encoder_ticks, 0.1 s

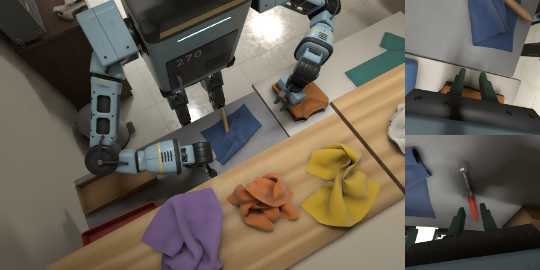R joints 66 38 -86 109 70 -95 44, 308 -184 58, -28 -13 -95, 45 -89 -1, 32. L joints 28 59 -40 130 62 -82 -36, 294 242 108, 0 -25 -97, -100 -1 0, 30. Torso joints 498. Base. Camera 610 -234 1045, -35 13 -93, 47 88 -6
2794,2484,1075,3283,2842,972,2554,32,2363,2721,1592,3530,2756,1111,1643,30,498,0,0,2048

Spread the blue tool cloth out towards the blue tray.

2807,2481,1084,3326,2830,980,2528,32,2363,2721,1592,3530,2756,1111,1643,30,498,0,0,2048
